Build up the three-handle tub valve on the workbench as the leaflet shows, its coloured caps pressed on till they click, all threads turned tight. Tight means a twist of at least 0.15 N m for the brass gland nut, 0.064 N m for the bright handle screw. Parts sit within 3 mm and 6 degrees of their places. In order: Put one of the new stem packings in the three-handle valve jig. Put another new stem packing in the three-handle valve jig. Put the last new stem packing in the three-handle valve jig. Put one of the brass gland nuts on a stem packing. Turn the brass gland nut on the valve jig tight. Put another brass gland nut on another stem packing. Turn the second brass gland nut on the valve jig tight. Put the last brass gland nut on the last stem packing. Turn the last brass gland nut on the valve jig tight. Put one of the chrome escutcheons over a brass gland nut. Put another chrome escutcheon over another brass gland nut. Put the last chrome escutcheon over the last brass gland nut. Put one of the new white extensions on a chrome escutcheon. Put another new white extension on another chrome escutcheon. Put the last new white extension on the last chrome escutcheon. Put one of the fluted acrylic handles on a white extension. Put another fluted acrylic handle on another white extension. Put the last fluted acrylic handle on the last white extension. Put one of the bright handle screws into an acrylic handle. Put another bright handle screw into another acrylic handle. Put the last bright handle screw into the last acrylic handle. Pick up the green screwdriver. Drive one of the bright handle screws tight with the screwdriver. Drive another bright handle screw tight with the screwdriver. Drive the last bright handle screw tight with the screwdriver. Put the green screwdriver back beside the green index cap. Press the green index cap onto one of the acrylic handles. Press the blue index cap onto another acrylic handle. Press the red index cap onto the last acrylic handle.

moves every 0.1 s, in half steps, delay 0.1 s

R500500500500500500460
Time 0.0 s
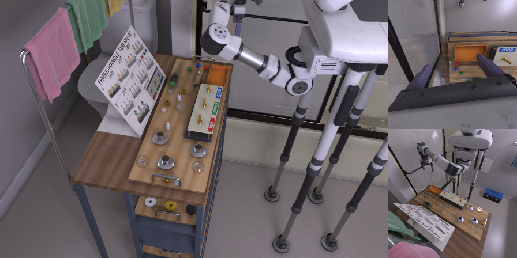C546 R550716615500600500501500400110e521677532

R494504497500498500460
R485508491500494500460
R467518480500486500500
R449528468500480500460
R430538459500472500460
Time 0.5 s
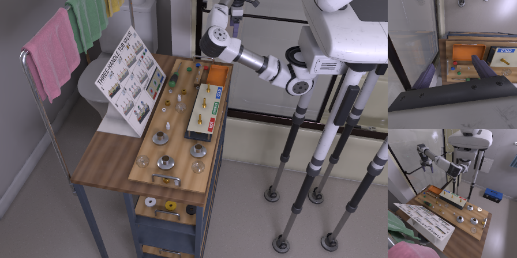C546 R546718612500600500507500400081e520678529

R421542453500468500460
R416546450500466500470
R416546448500466500500
R414546448500466500500
R414546448500466500500
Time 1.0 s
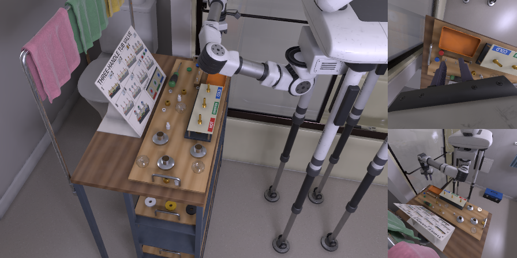C546 R526729600500600500535500406030e518684513

R416546448500466500500
R416546448500466502500
R416546450500466502500
R416546450500466500500
R416546450500466500500
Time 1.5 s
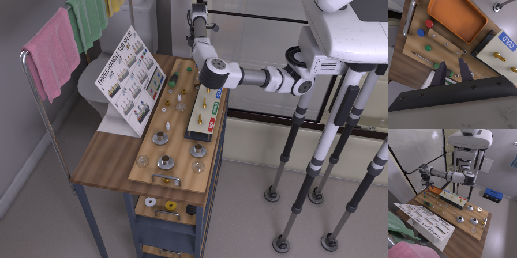C546 R504741587500600500561500421030e519691499

R414546448500466500500
R416546448500466500500
R416546448500464500500
R428542458500468500500
R443536467500474502500
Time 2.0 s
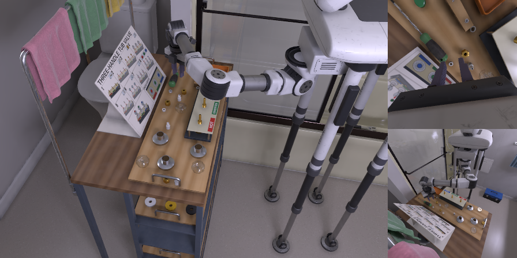C546 R482752574500600500582500443030e520697492

R465532479500486502500
R480528488500494502500
R491520494
hold
hold
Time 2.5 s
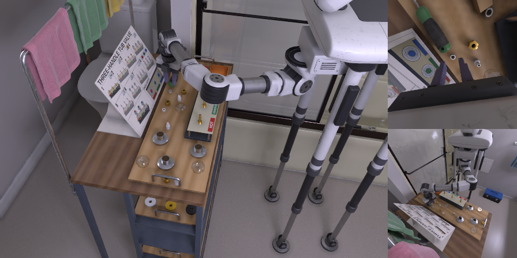C546 R475759569500600500587500451030e519701491

hold
R500500500
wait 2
R500510500
R498522500
R498540498
R499550496
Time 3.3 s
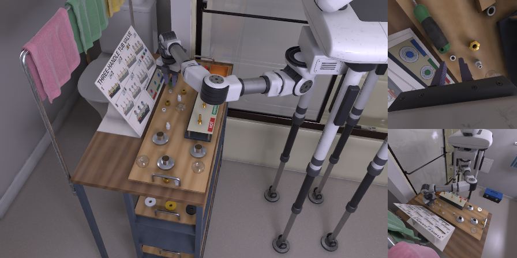C546 R475762569499600500587501451030e519702491

R501546496
R500532498
R500518500
R500510500
hold
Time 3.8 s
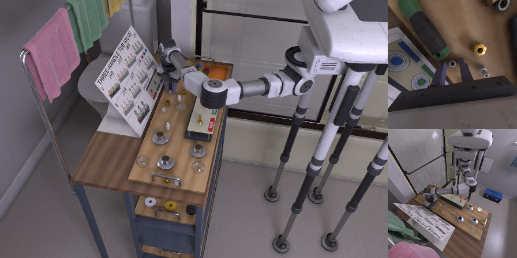C546 R475771569500600500587500451030e519707490

hold
R500500500500500500494
hold
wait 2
R500500500500500500494
hold
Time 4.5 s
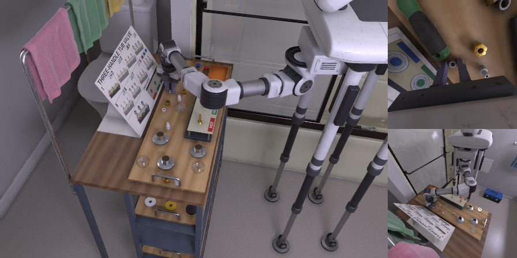C546 R475771569500600500587500451024e519707490

R500500500500500500494
hold
R500500500500500500495
hold
R500500500500500500495
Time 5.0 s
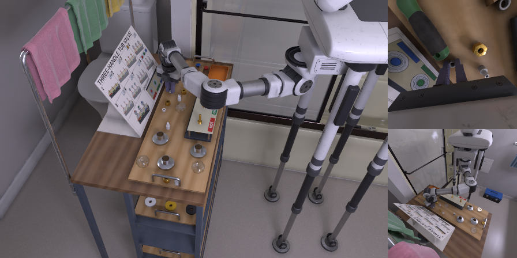C546 R475771569500600500587500451014e519707490

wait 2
R500488500
R500472500
R500446500
R507428497500502500500
R524428492500512500500
R544442484500522500500
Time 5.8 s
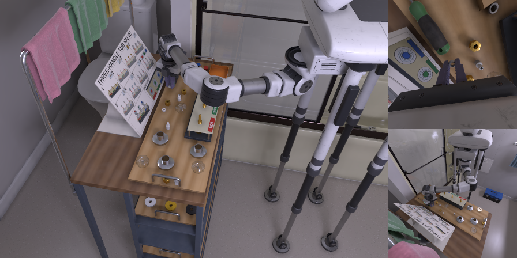C546 R476762569499600500587501450014e520702490

R561458477500530500500
R572466475498536500500
R576470473498538500500
R576468473500538498500
R576468471500538498500
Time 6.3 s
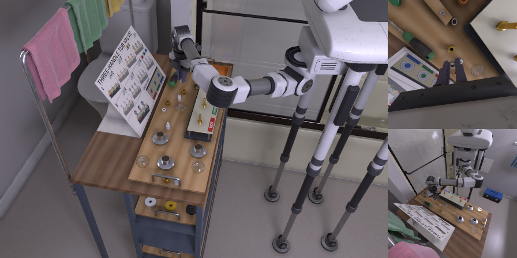C546 R491751563499600500571501429014e525696480

R576470473500538498500
R572474475500536500500
R566476475500534500500
R561480477498532500500
R556488482498530498500
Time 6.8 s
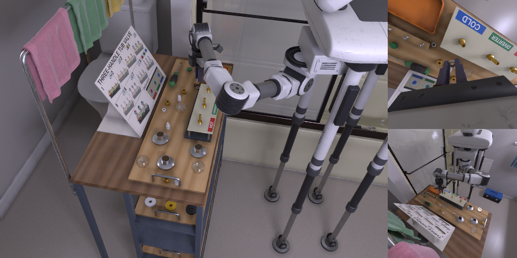C546 R509743557499600500545501411014e533694470

R539502487500520498500
R522512492
R509512498
hold
hold
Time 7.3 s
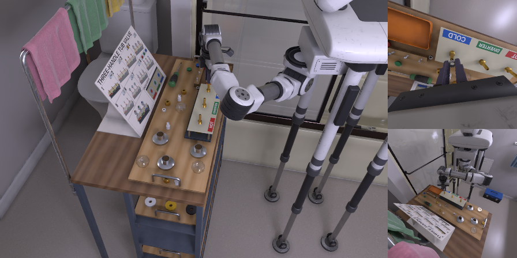C546 R518744553500600500531500405014e536696466

hold
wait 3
R502506500
R504512501
R504516501498500500500
R502518502
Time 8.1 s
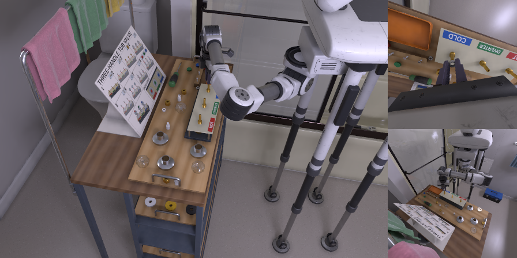C546 R519745554500600500532500405014e536696466

R500522502
R500524500
R500528500
R500532500
R500528500
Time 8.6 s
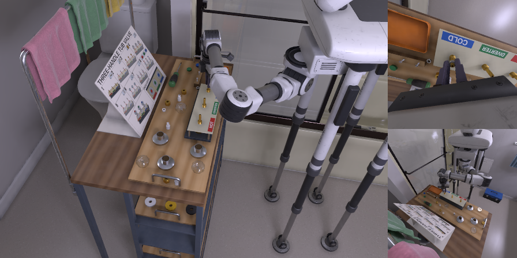C546 R519750554500600499532499405014e535699466

R500520500
hold
R500504500
hold
hold
R500500500500498500512
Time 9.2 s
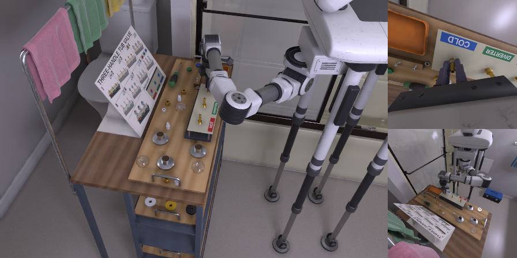C546 R519755554500600500532500405014e535701466

hold
R500500500500500500500
hold
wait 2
R500496500
R500488500
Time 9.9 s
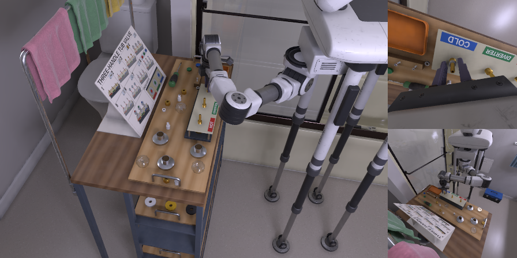C546 R519755554500600500532500405026e535701466

R500472500
R500456500
R500454500
R500464500
R500480500500480500500
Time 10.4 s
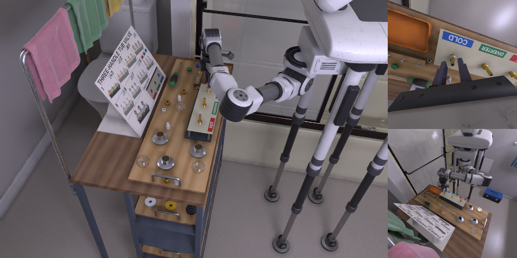C546 R519747554500600500532500405026e535697466

R500490500500444500500
R500498500500414500500
R500500500500404500500
R500500500500402500500
R500500500500402500500
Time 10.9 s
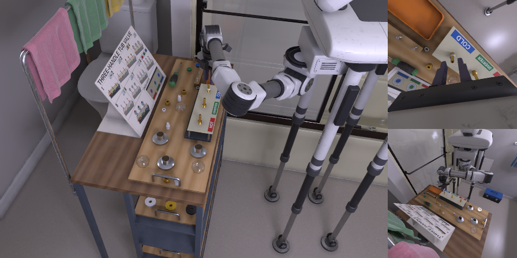C546 R519744554500600500574500432026e538690466

R497498504500420500504
R494492511500454500500e494492509
R485496528500476500500e469520525
R475508548500478500500e454524542
R464528563500468500500
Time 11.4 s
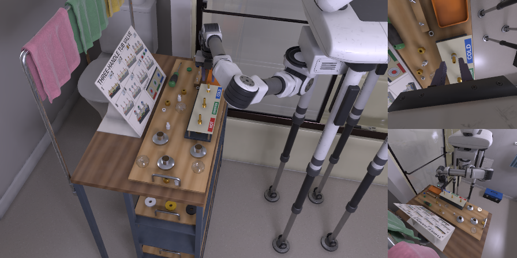C546 R518743556500600499598500483030e537686469

R463544566500462500500
R464550563502460502500
R470550551502464502500
R477544538502474502500
R487538524
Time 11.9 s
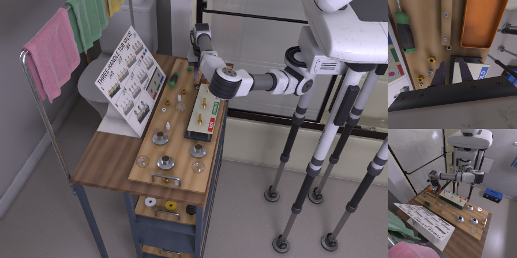C546 R509753571500600500599500514030e526688484

R492526513500496500500
hold
R500502502
hold
hold
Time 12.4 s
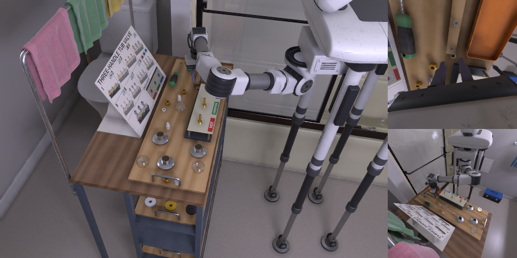C546 R507759575500600500598500520030e523691487

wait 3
R500510500
R500522500
R502542500
R504552503500500498500
R502546502
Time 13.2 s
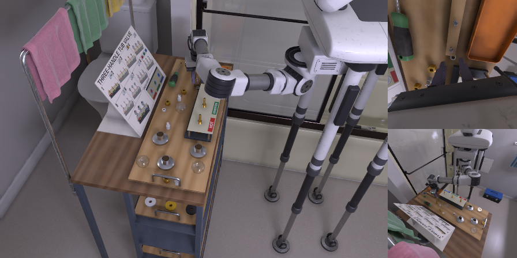C546 R507763575500600500598500519030e523693487

R500532500
R500518500
R502508500
R500502500
hold
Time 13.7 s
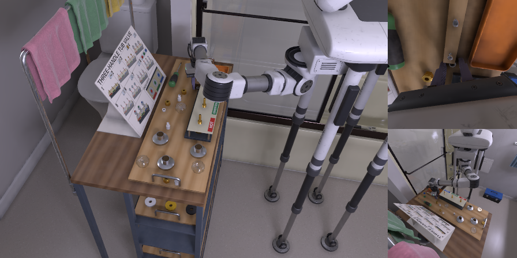C546 R507771575501600500598499519030e522696488

R500500500500500500494
R500500500
hold
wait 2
R500500500500500500494
hold
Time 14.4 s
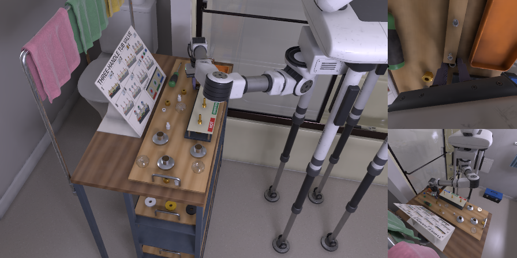C546 R507771575501600500598499519018e522696488

R500500500500500500494
hold
R500500500500500500494
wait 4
R500488500
R500474500
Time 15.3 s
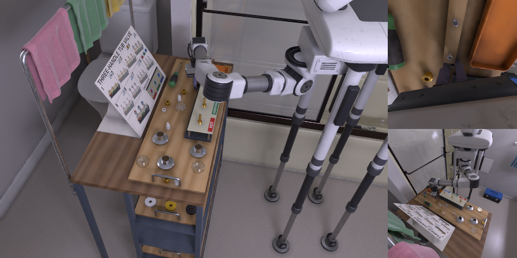C546 R507771575501600500598499519015e522696488

R498448498500502500500
R499430492500506500500
R502424478500518500500
R505432464500530500500
R506448456500536500500
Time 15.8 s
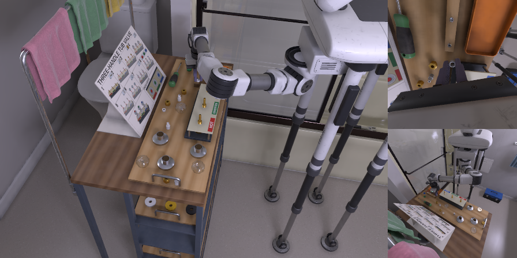C546 R508756572500600500599500511015e524690485

R504460454500538500500
R505466450500538500500
R506466444500538500500
R509468441500538500500
R509472439500538498500
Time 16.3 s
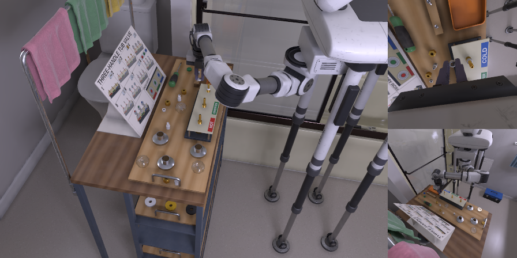C546 R509746559500600500598500478015e532689474

R509480439498536500500
R507488438498536500500
R510492437500538500500
R510494435500538500500
R510496437500538500500
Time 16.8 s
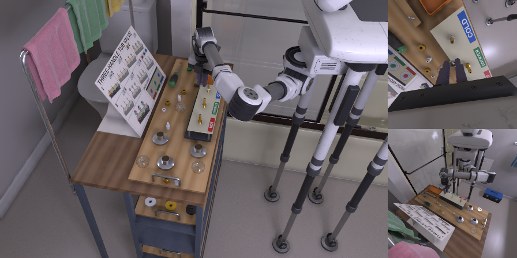C546 R511742544500600500585500447015e542692461

R509498441498536500500
R507500448498534500500
R508504459500528502500
R505510472500516500500
R503516482
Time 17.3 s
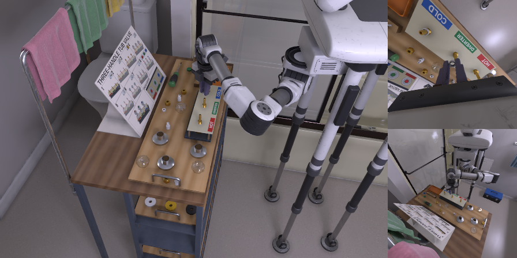C546 R514742531500600500567500425015e551698451

R502512490
R501506496
hold
hold
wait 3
R500508500
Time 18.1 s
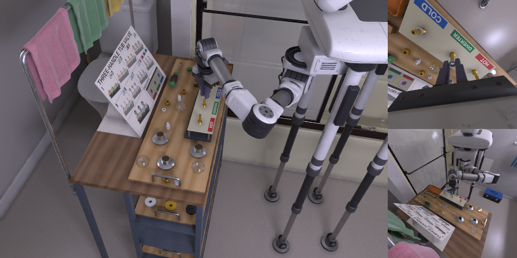C546 R514744529500600500566500425015e553700450

R500516500502502500500
R500522500
R500522500
R498530500
R498536500
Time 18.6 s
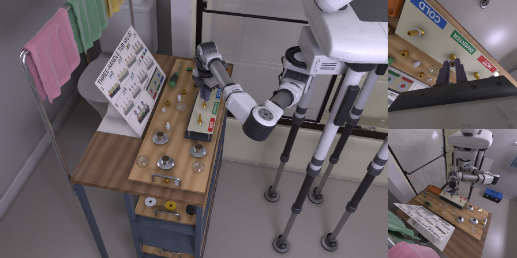C546 R514748529500600501565500424015e554702449

R500534500
R500526500
R500514500
hold
hold
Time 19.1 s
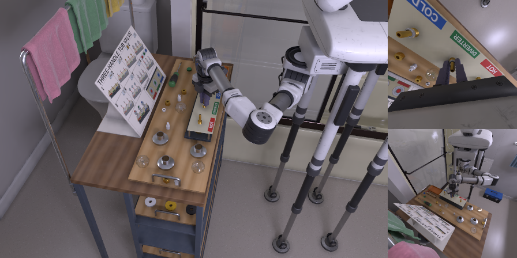C546 R514754529500600501565500424014e554706449

R500504500500500500511
hold
hold
hold
hold
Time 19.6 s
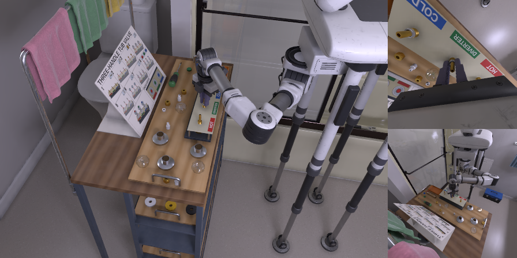C546 R514754529500600501565500424021e554706449

hold
R500492498
R500480498
R496458499500498500504
R492430501500500500500
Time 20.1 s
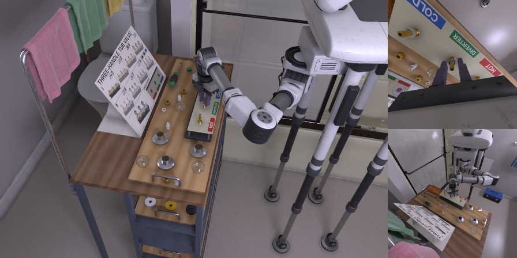C546 R514752529500600501565500424030e554705449

R468438506500502500500e490440519
R432476514500506500500e470452531
R403516519500508500500
R391536519500510500500
R391542519500510500500
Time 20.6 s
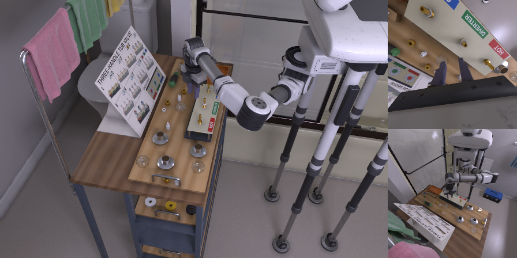C546 R499745532500600501563500422029e548696454

R393542519500510500500
R397542520500510502500
R403542517500510502500
R424540513
R454536508500504502500
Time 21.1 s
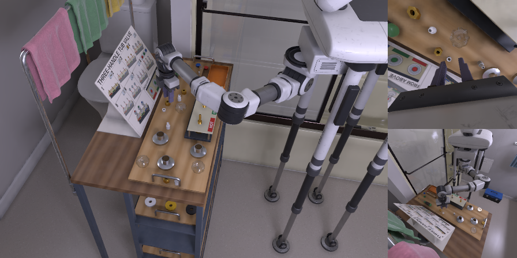C546 R473755536500600501556500417029e533702467

R479526504
R494512501
hold
hold
hold
hold
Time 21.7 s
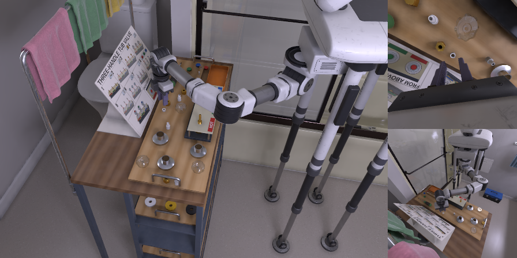C546 R469759537499600500555501416029e530705470

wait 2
R500510500
R500524500
R502542500
R502552498
R502548498
R502534500
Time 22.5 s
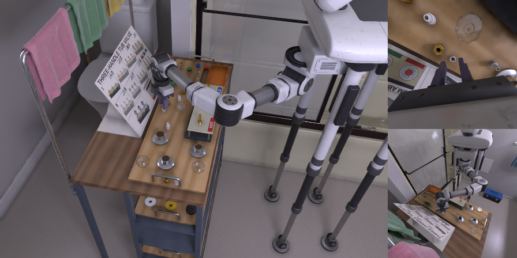C546 R469766536499600500555501416029e530708470

R500518500
R500510500
hold
hold
R500500500498500500494
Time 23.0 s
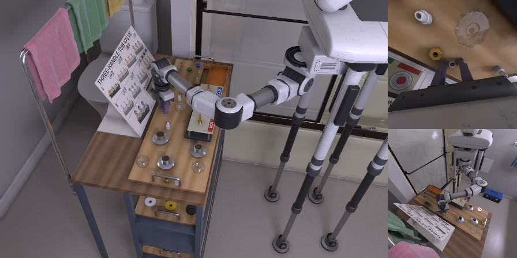C546 R470771536499600500555501416029e530711470

hold
hold
R500498500500500500494
hold
R500500500500500500494
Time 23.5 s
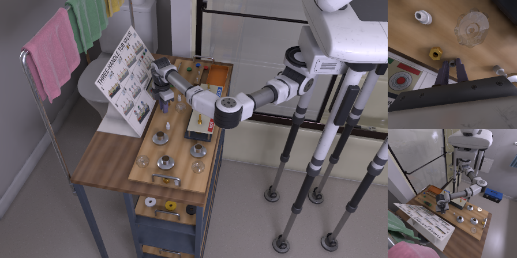C546 R470771536500600500555500416017e530710470

hold
R500500500500500500494
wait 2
R500490500
R502476498
R510462492502504500500
R522456482500512500500
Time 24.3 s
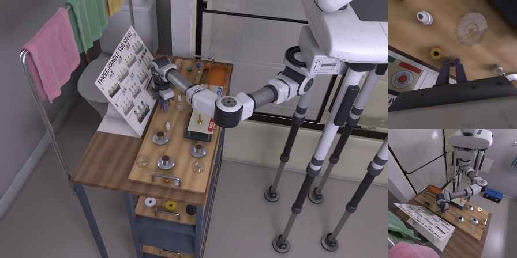C546 R470769536499600500555500416015e530709470

R539454466500522498500
R553456457500532498500
R560458448500536500500
R563460446500538500500
R565460447500538500500
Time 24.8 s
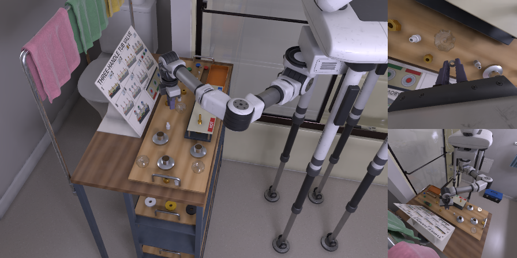C546 R480758528500600500537500407015e539704460

R564460449500536498500
R563458446500536498500
R562460448500536498500
R558464452500536500500
R551468456500536500500e560482472
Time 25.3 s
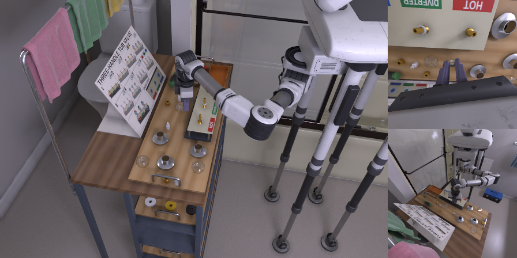C546 R496748514500600501505501400015e556701448

R548474460500532500500e563468477
R548480462498524500500
R534496472500514500500
R517510485500506498500
R505514495500502498500
